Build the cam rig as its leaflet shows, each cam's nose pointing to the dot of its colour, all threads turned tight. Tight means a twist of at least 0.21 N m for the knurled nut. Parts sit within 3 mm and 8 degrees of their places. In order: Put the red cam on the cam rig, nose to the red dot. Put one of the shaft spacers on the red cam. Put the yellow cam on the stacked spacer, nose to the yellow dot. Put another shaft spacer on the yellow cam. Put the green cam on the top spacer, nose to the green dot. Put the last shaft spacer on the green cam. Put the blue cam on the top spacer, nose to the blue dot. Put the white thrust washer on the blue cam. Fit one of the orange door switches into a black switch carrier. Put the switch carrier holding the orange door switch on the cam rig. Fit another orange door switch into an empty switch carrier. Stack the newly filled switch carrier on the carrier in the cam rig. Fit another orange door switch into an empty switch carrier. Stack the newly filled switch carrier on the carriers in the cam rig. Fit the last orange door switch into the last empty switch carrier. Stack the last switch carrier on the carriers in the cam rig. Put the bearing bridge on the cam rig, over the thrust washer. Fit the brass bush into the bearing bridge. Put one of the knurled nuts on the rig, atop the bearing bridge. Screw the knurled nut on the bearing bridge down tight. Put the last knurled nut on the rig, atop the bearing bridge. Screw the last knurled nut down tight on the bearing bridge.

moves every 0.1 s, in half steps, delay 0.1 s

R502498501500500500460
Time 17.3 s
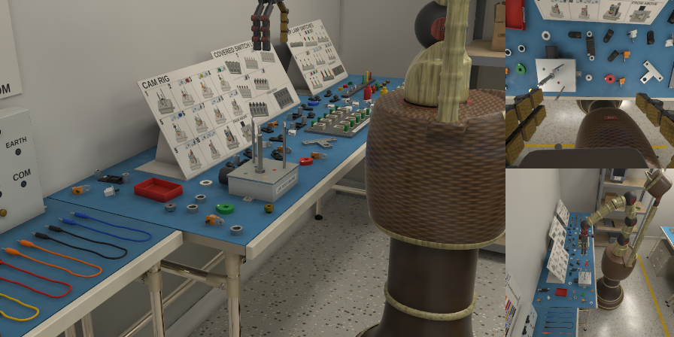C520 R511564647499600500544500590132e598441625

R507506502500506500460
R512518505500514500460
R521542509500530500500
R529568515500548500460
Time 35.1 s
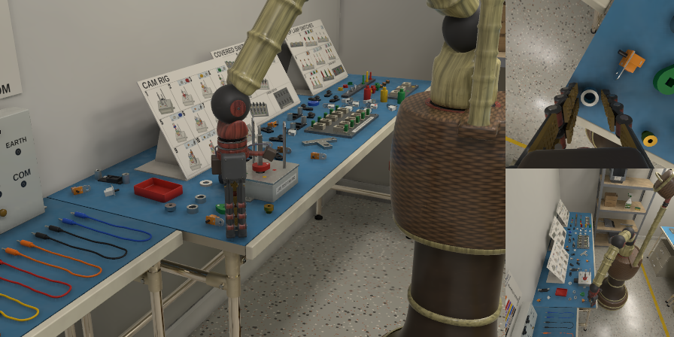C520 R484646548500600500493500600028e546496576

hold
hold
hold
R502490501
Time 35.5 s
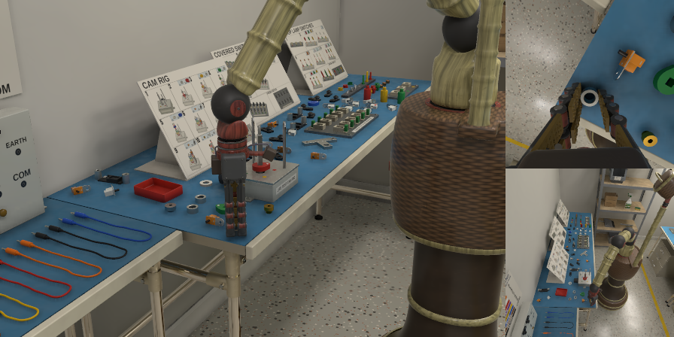C520 R484646548500600500493500600026e546496576

R502478501
R502456501
R503430503
R506410517
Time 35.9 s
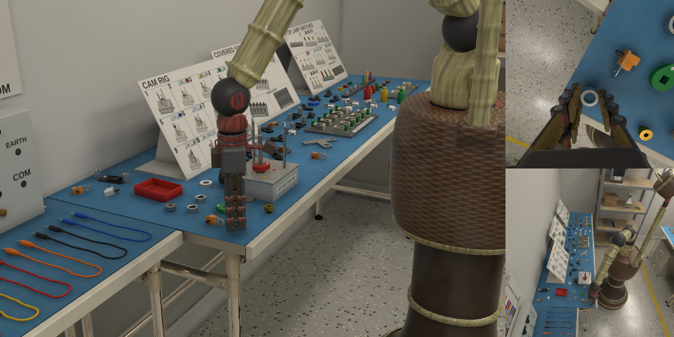C520 R484639549499600500493500600026e549491577

R511400543
R519400576
R526400601
R530404616
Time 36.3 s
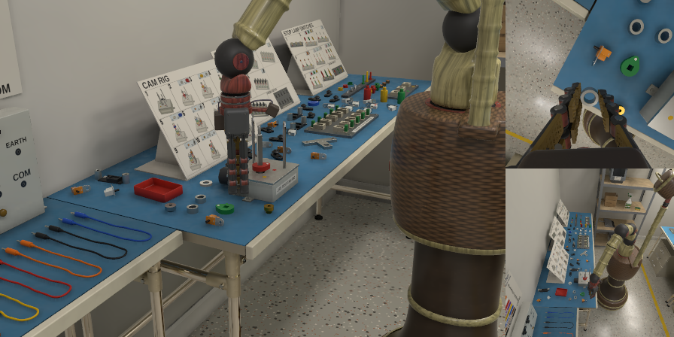C520 R487619562499600499493501600026e558475587

R531406622
R532414624501500498500
R531424628
R531446628
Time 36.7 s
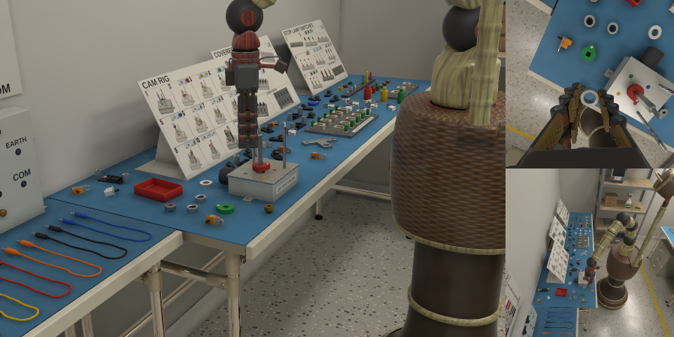C520 R493602587499600499493501600026e570462602

R529470623
R528488600
R519494567
R511496536
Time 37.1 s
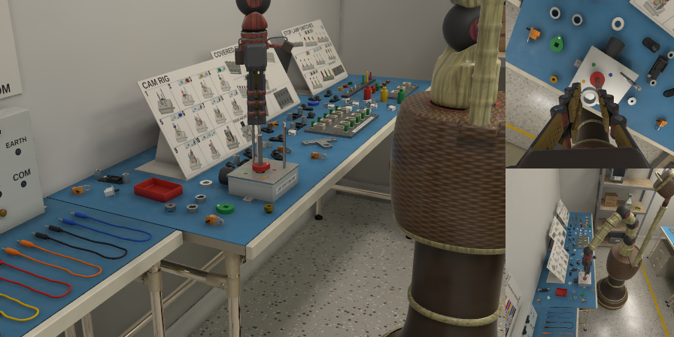C520 R498598607500600499493501600026e576458611

hold
R503498503
hold
hold
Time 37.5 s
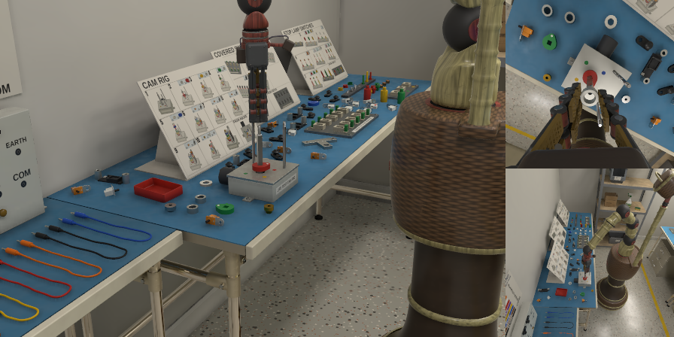C520 R498598609500600500493500600026e576458612

R505500503
R504508501
R504524501
R504540501
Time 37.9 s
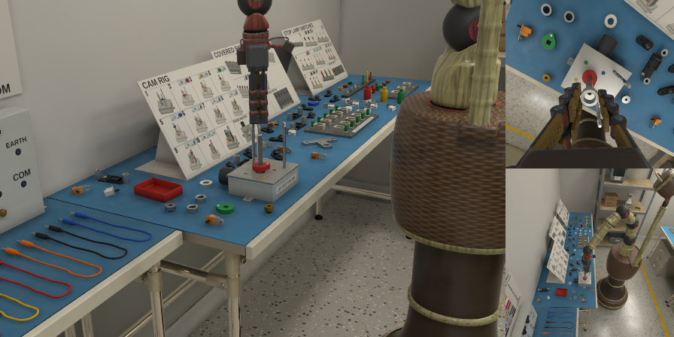C520 R499601609500600500493500600026e574459612

R502550501
R502554501
R502558501
R504572501
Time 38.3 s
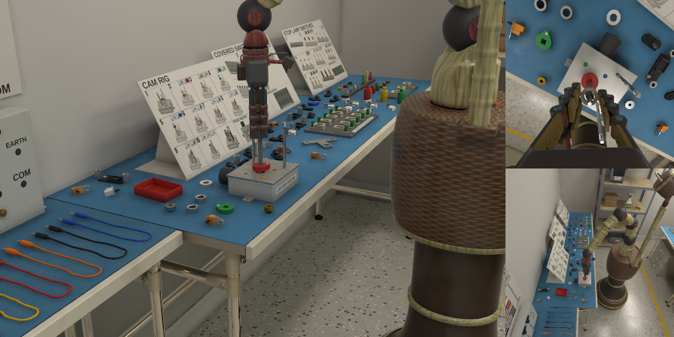C520 R499611609500600500493500600027e568464611

R500584502
R500572500
R500548502
R502524501
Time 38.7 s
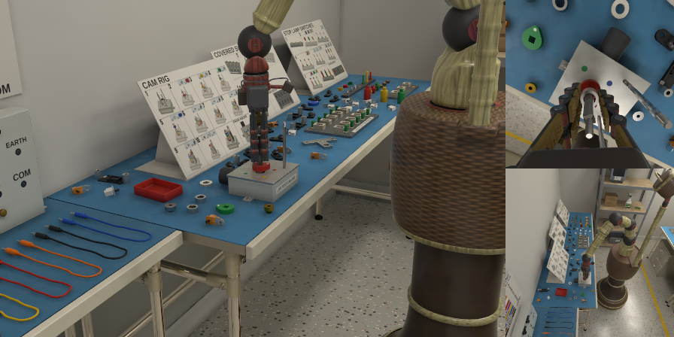C520 R499627609501600500493500600026e560472611

R502508501
hold
hold
hold
R502496501500500500511
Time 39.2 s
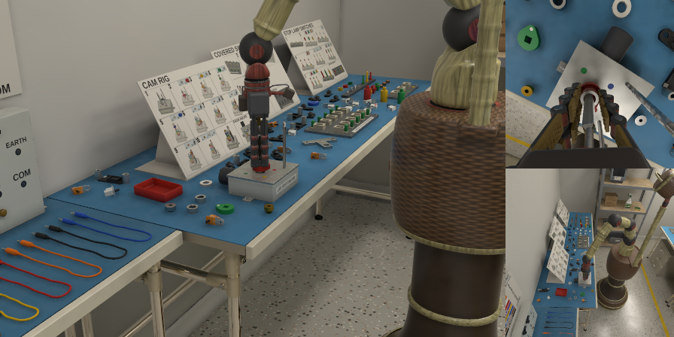C520 R499628609500600500493500600026e559473611

hold
hold
hold
hold
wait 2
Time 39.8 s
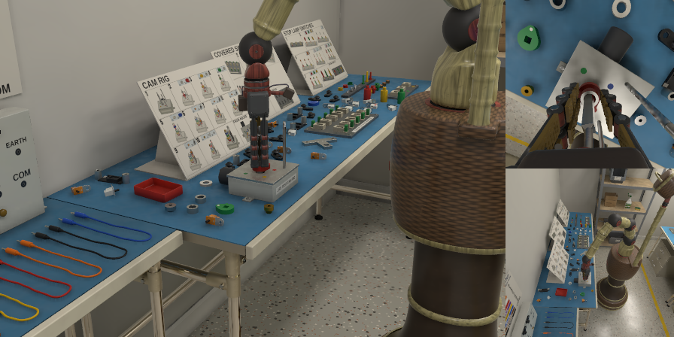C520 R499628609500600500493500600037e559473611

hold
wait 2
R502486500500500500515
R502470500
R502444501
